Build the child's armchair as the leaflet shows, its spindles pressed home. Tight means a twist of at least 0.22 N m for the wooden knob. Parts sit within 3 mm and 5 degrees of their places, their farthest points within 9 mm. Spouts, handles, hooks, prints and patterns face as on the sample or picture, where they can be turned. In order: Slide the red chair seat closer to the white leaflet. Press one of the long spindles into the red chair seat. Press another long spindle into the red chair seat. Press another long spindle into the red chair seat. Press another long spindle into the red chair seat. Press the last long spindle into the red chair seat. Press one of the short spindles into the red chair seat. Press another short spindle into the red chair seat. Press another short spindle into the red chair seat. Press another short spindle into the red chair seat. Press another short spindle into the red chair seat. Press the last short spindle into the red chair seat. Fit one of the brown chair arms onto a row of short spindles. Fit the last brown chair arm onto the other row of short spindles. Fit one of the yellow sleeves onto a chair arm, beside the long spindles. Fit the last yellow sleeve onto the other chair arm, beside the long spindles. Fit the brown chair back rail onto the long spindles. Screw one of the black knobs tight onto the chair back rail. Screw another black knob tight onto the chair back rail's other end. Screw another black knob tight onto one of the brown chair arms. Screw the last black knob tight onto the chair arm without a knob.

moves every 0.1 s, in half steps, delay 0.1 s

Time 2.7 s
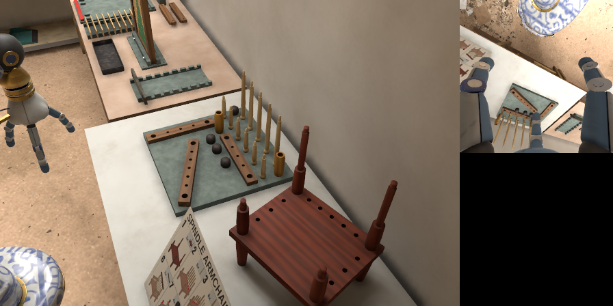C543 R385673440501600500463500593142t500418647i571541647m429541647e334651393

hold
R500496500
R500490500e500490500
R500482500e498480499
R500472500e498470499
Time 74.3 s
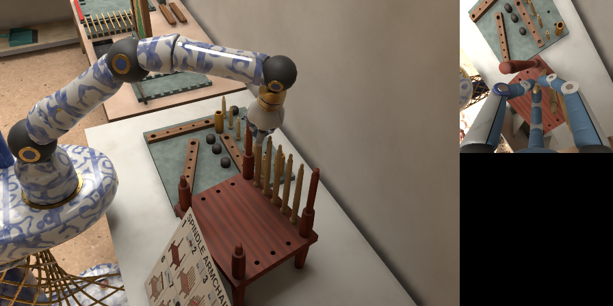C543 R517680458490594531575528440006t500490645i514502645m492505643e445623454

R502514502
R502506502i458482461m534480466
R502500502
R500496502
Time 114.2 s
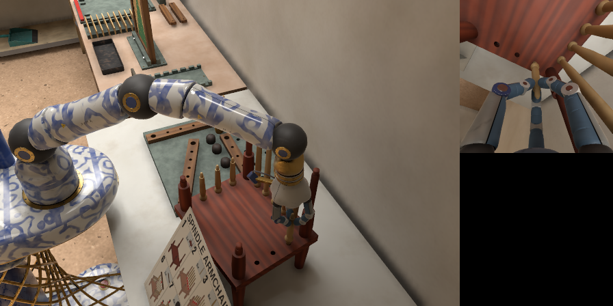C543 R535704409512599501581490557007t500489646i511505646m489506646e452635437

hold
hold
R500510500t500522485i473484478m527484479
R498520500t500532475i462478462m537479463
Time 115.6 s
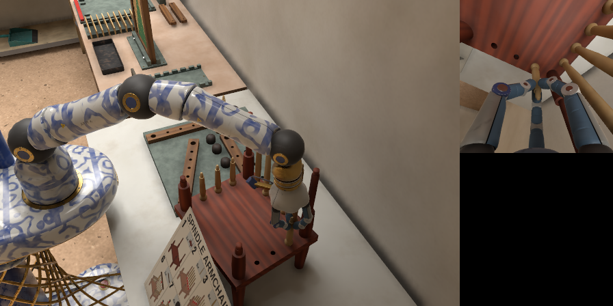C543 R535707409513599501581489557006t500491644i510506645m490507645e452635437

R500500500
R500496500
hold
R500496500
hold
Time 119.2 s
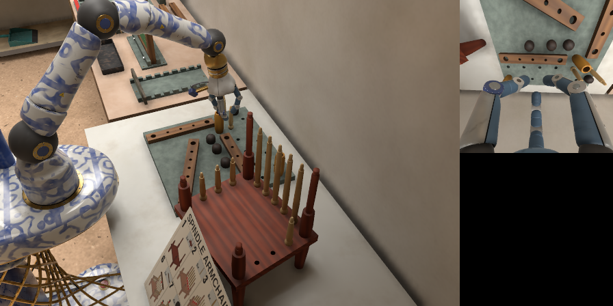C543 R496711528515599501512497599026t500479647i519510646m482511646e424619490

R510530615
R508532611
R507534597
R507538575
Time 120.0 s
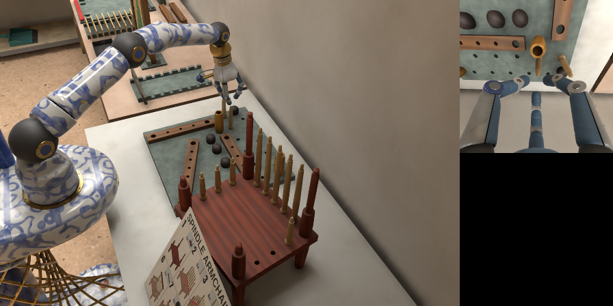C543 R498725563515599502512496599026t500479647i519510646m482511646e430648507

hold
hold
hold
hold
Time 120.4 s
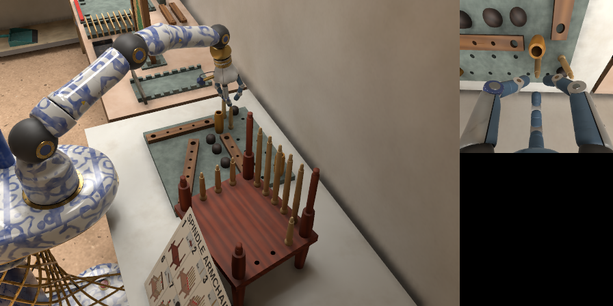C543 R498726563515599502512496599026t500479647i519510646m482511646e430648507

R500508500
R500516500
R500524500
R500530500
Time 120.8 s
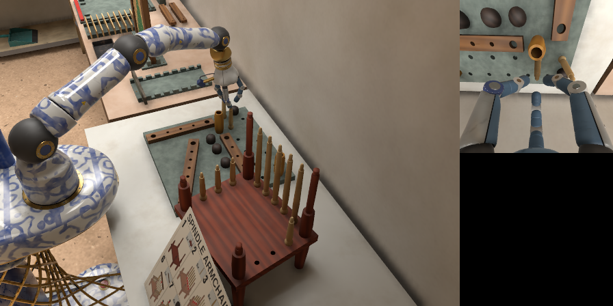C543 R498730563515599502512496599026t500479647i519510646m482511646e431649507

R500534500
R500532500t500503500i498499500m502499500
R500528500t500505500i496498500m504498500
R500520500t500505500i496498500
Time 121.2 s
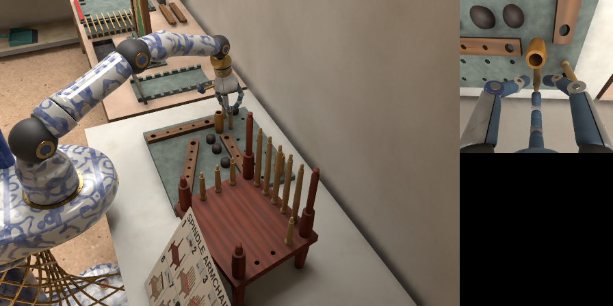C543 R498737563515599502512496599022t500481647i517510647m483510646e431653508

R500512500t500505500i496498500m504498500
Rt500505500i496498500m504498500
Rt500505500i496498500m504498500
Rt500505500i496498500m504498500
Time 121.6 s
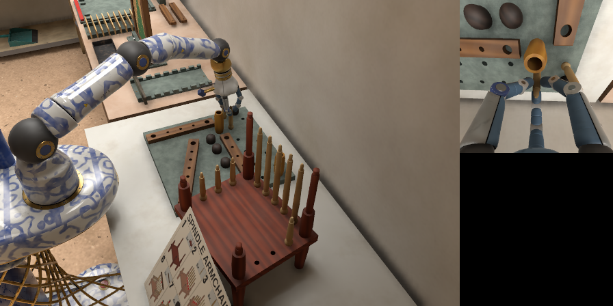C543 R498738563515599502512496599012t500487647i513507647m487508647e432654508

Rt500501500i499499500m501499500
Rt500506496i492495495m508495495
Rt500511493i485491490m515491490
Rt500515491i481489487m518489487
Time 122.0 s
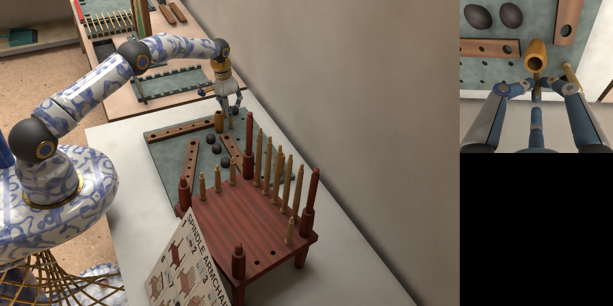C543 R498738563515599502512496599008t500489646i511506646m489506646e432654508

Ri482490489m517490489
R500492500t500513493i482491489
R500484498
R500470494
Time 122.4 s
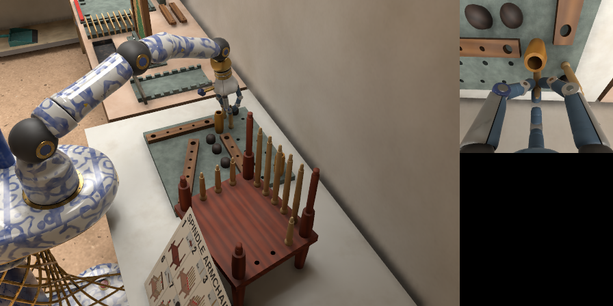C543 R498737563515599502512496599007t500490646i511506646m489506646e431653508

R501454486500502500500
R499444466500506500500e483440487
R498440442500510500500
R498436422500514500500
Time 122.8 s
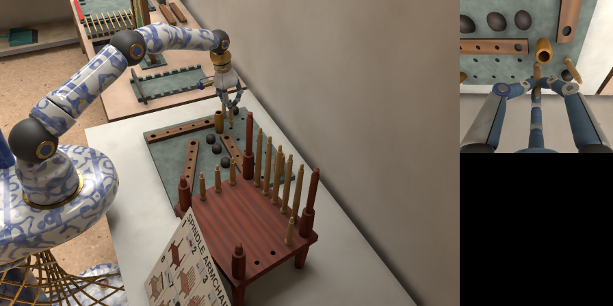C543 R498725555516599502516495599007t500490646i511506646m489506646e428640504

R499436406498516502500
R498436398498518502500
R498436398500518502500
R498436398500518502500
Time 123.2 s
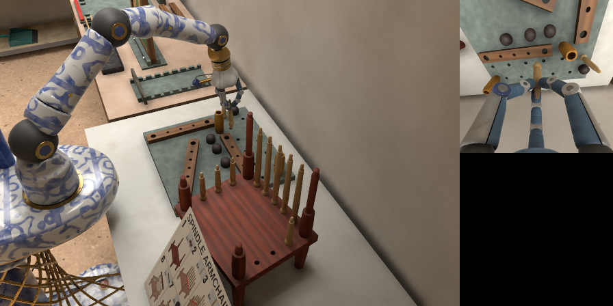C543 R497711533515599501529495596007t500490646i511506646m489506646e423621493

R500436396498518502500
R500436398498518502500
R498436398498518502500
R498436396498522502500
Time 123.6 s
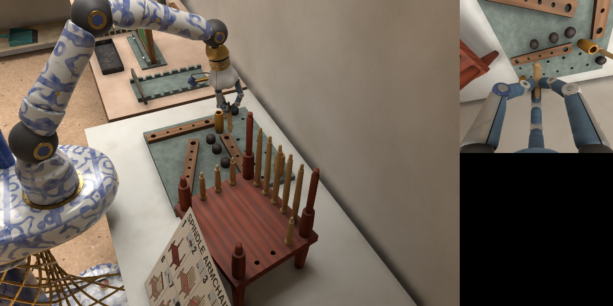C543 R497697510515599499542495591007t500490646i511506646m489506646e418608480

R498438396498526502500
R496442395498534502500
R492446395500542502500
R490448393500550502500e476478470
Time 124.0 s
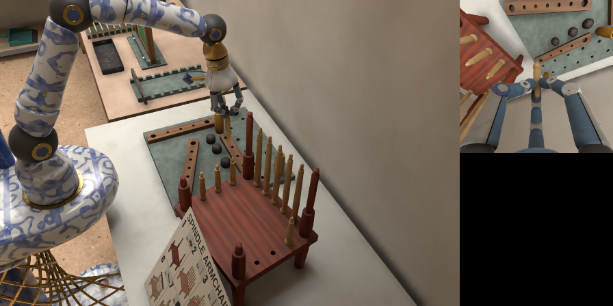C543 R495683484513599495567495574007t500490646i511506646m489506646e411601470

R490450391498556502500
R494454393498554504500
R500460394500550504500m518491489
R514478395500540502500
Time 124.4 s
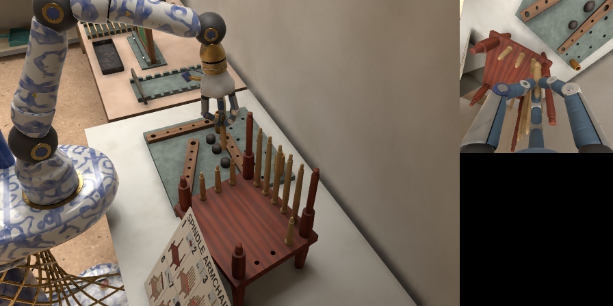C543 R494674460508599492591496542007t500490646i511506646m489506646e408598464

R528498398498526502500
R543520401498514500500
R555534402
R559538402
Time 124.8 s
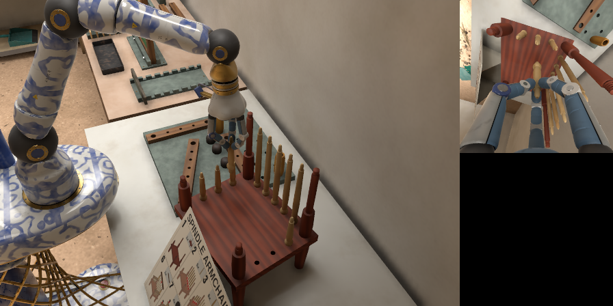C543 R502678441507599490594497533007t500490646i511506646m489506646e419602460

R561540404
R561540404
R559540404
R559542406
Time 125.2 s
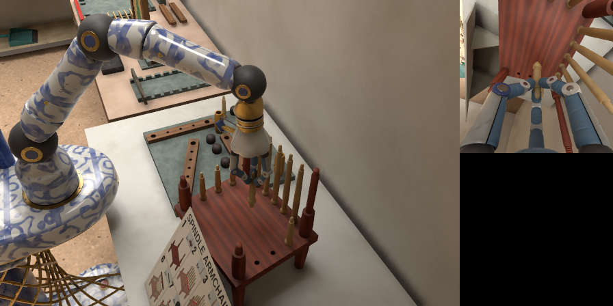C543 R515686419506599490594497533007t500490646i511506646m489506646e435613452

R556542414
R545542431
R530542452
R518534475
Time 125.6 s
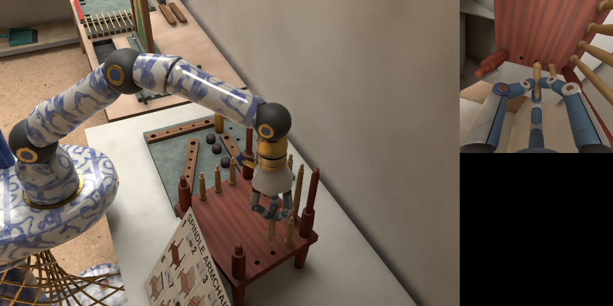C543 R524696403506599490594497534007t500490646i511506646m489506646e446625442

R509524491
R500516498
R500508502e503502508
hold
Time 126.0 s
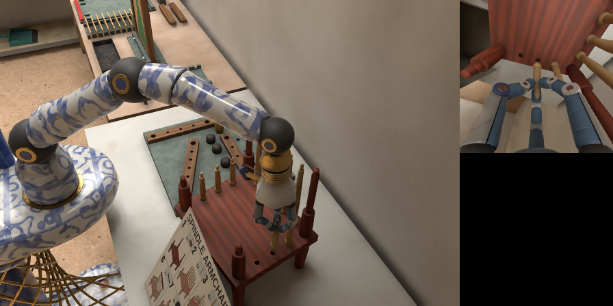C543 R525700402507599490594497534007t500490646i511506646m489506646e448627442

hold
Ri481492488
hold
R500500500
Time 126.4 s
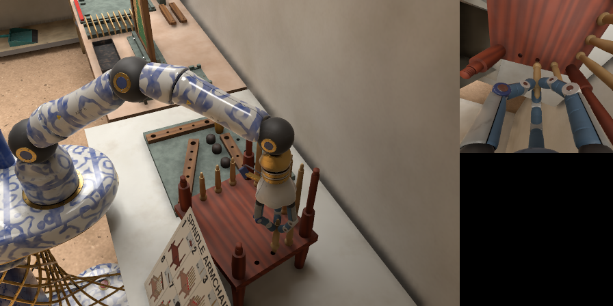C543 R525700402507599490594497534007t500490646i511506646m489506646e448627442

hold
R498500500502500500500
R496504500504500500500
R496508498506500498500
R498510498
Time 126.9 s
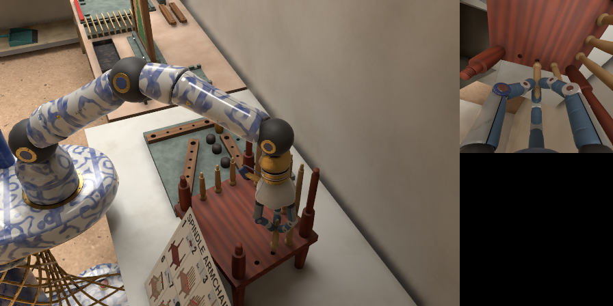C543 R525701402507599492594496534007t500490646i511506646m489506646e447627441

R498512500502500500500
R500514500
R500512500
R500508500
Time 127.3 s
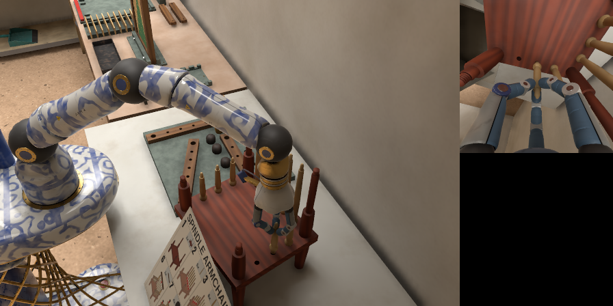C543 R525703402508599493594495534007t500490646i511506646m489506646e448628441

hold
hold
hold
R498510500t500521487i472486478m528485479
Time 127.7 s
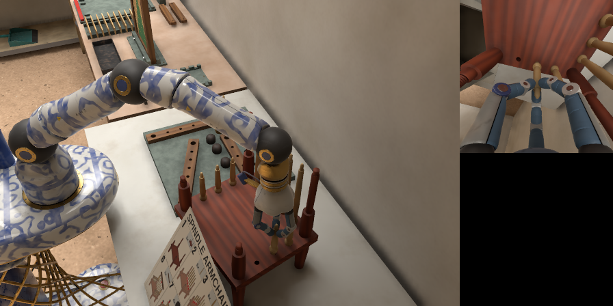C543 R525704402508599493594495534007t500490646i511506646m489506646e448628441

R498520500t500531477i462479462m538479463
R500520500t500531476i461479461m538479461
R500516500m538479461
R500518500t500529477
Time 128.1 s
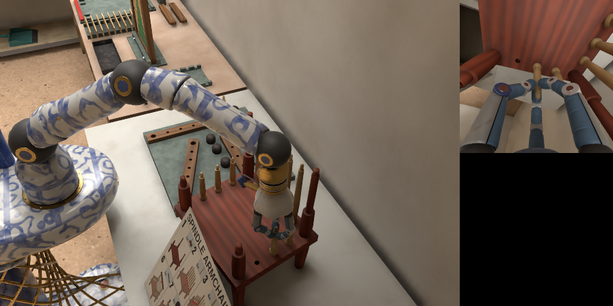C543 R525707402508599493594495534006t500492644i510506645m489507645e448628441

R500522500t500529478
R500524500t500530477i463478462m538478462
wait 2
R502514500
R502508500
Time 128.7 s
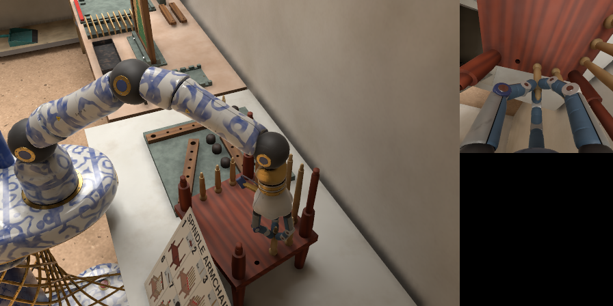C543 R524707402509599493594494534005t500492644i510506645m489507645e448628441

R502502500
R502496500
hold
hold
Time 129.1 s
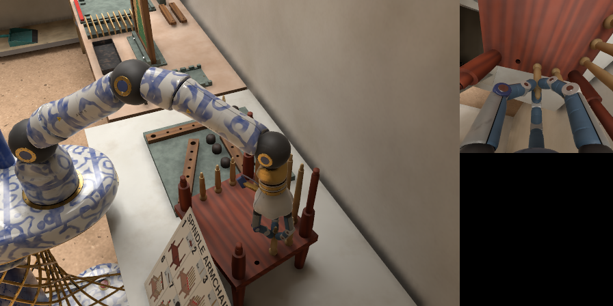C543 R525707402508599493594495534006t500491645i511506645m489506645e448628441

Rt500517489i478487484m522487484
Rt500500499i499500500m501500500
R502490500t500499500i500501500m500501500
R500482500t500499500i501501500m499501500
R500464502t500500499m499501499
R497446508t500502499i499499499m501500499
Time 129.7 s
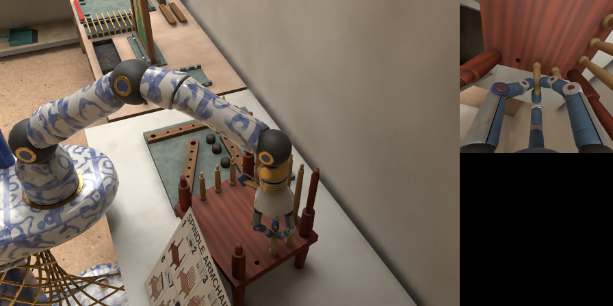C543 R525704402508599493594495534011t500488645i513507646m488507646e447627441

R490434521500498500500t500494500i504503500m495503500
R483432539500494500500t500491501i505503500m495503501
R471448562502488498500i505503501m495503501
R460470583502482498500t500495501i503502501
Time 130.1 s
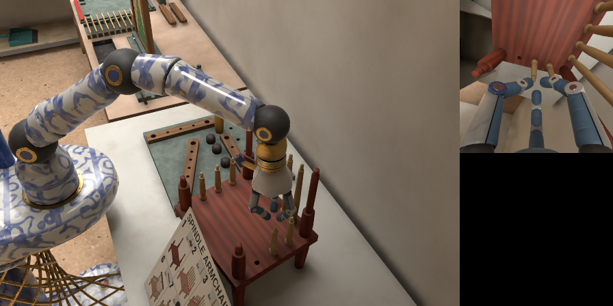C543 R522690409509599494593494537020t500482645i516509645m484510646e441618445

R451490599502476496500
R446506606504472494500i501501501m499500501e432444547
R444512608504470496500
R444514608504470496500
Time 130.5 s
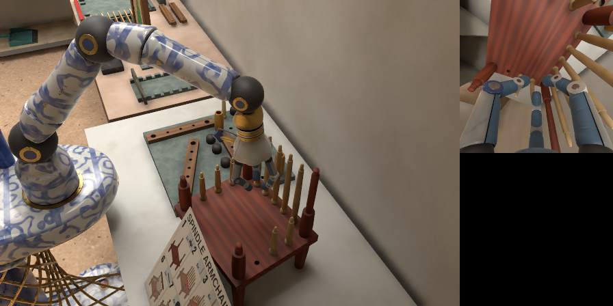C543 R510690434514599499582489556026t500479646i518510647m482511647e426605455

R444514606504470496500
R444512606504470496500
R444512606504470496500
R444514608504470496500
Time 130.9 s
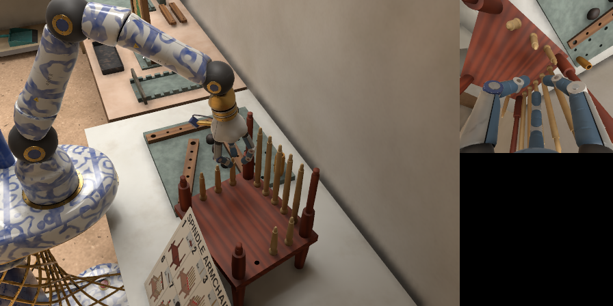C543 R499692455518598504568485571026t500479646i518511647m482511647e412598458

R444514608504470494500
R446514606504470494500
R448514606504470496500
R452516607504472496500
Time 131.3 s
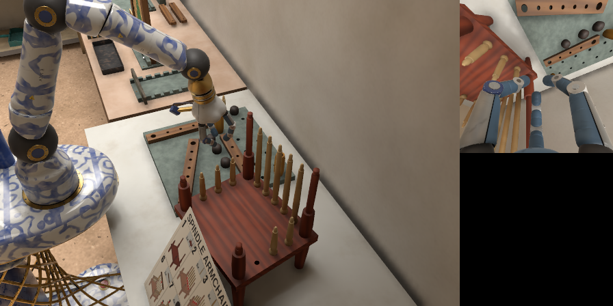C543 R485696483520597512547480586026t500479646i518511647m482511647e404595460

R464518610502478496500
R480520611502486498500
R498526614502492500500
R511530617
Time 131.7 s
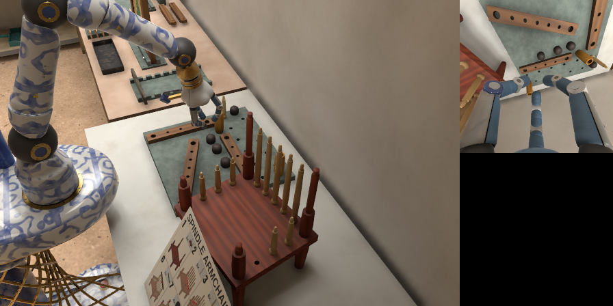C543 R481700505520597515536478591026t500479646i518511647m482511647e406598468

R515530617e531538572
R517530618e529544574
R517530618e529552572
R520530616e527558572
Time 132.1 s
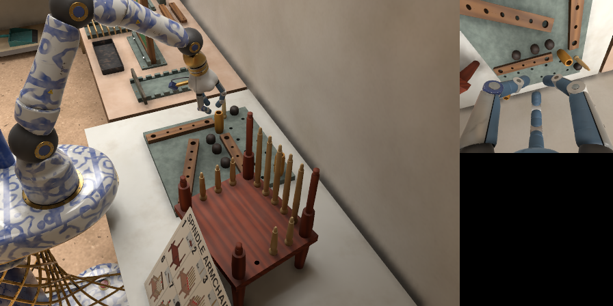C543 R484707531520597515535479591026t500479646i518511647m482511647e413608485

R520530616
R520530616
R520532616
R520532614
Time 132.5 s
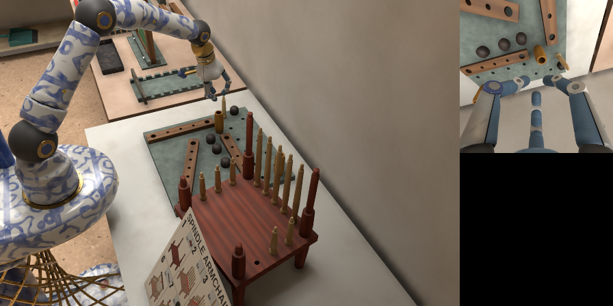C543 R488713557520597515535479591026t500479646i518511647m482511647e419625501

R517536598
R515538575
R511534545
R507530521
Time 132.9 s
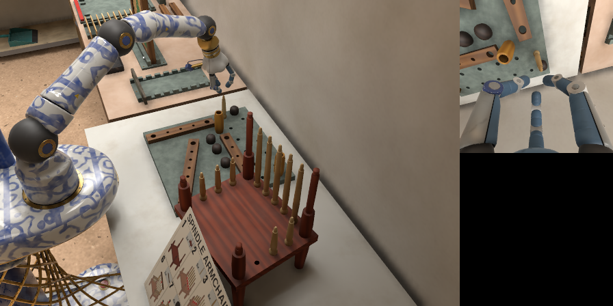C543 R491721577520597515535479591026t500479646i518511647m482511647e424644511

R504518506
R502510500
hold
hold
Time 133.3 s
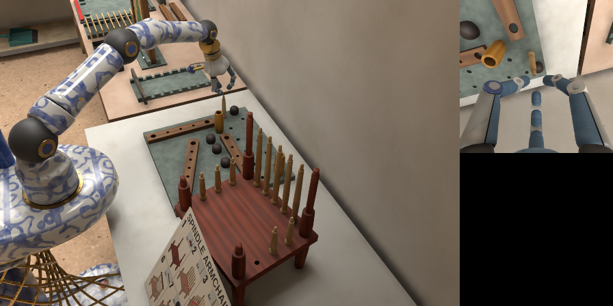C543 R491725579520597516535478591026t500479646i518511647m482511647e424646511

hold
hold
R502508500
R500518500
R500526500
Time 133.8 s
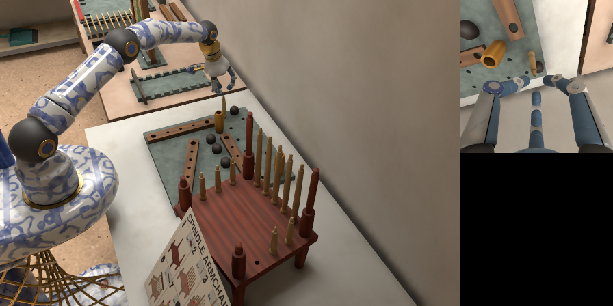C543 R491727579520597516535478591026t500479646i518511647m482511647e424647511

R500532500
R500534498
R500534498t500502501i497498500m503498500
R500530500t500504501i495497500m505497500
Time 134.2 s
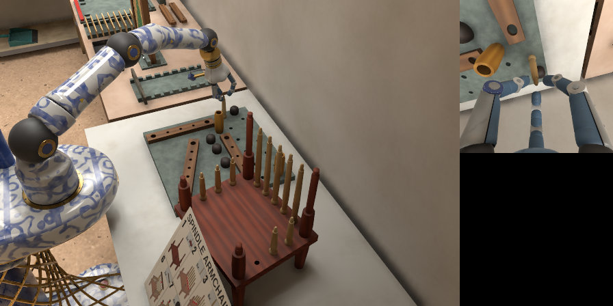C543 R491734579520597516535478591026t500479646i518511647m482510647e425651512

R500524500t500505500i495497500m505497500
R500512500t500506500i495497500m505497500
Rt500506500i495497500m505497500
Rt500505500i495497500m505497500
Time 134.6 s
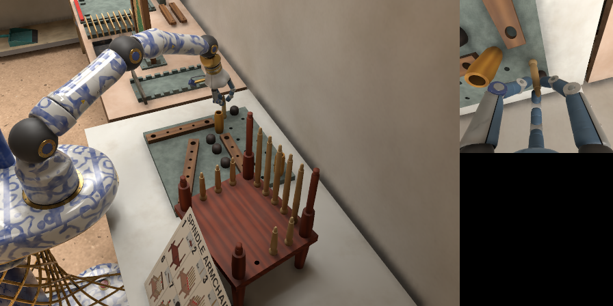C543 R491738579520597516535478591013t500485647i512507647m487507647e426652513

R500500500t500501499i498499499m502499499
Rt500506496i491495494m509495494
Rt500512493i484491489m516491489
Rt500515492i481489487m519489487
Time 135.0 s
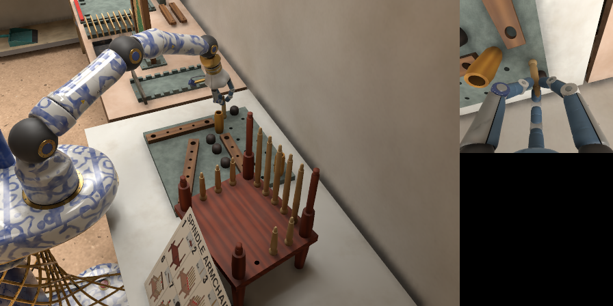C543 R491738579520597516535478591009t500487646i510506647m489506647e426653513

hold
hold
R500492500
R500482498
R500466494500502500500
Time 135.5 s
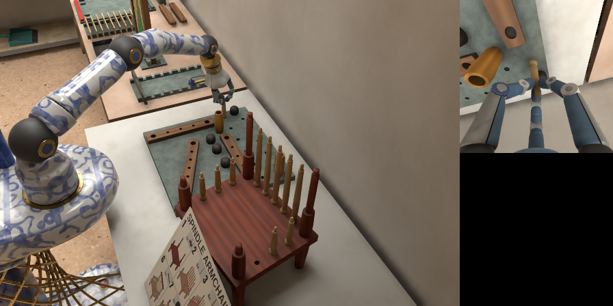C543 R491737579520597516535478591007t500488646i510506646m490506646e425651512

R503450486500508500500
R508436469500520500500
R512426451500532502500
R517418433500544502500
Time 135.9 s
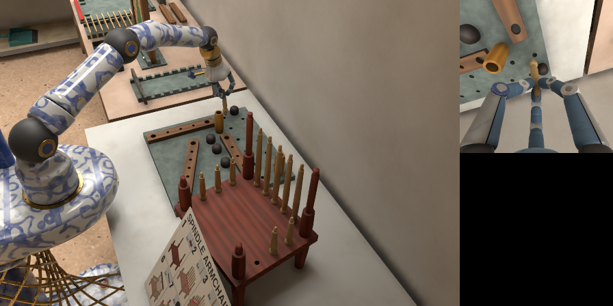C543 R493725573522597514545477587007t500488646i510506646m490506646e423640509

R520416421498552502500
R520416415498554504500
R520418413498554504500e484452475
R517426407498546504500e482452473
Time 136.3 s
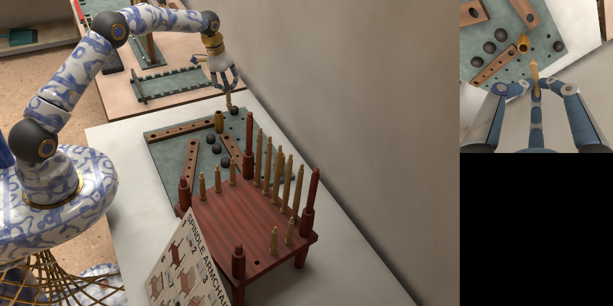C543 R497707556523597505575479563007t500488646i510506646m490506646e419627503

R509436400498534502500
R504448390498524502500
R498456386498516502500
R497460383498510502500
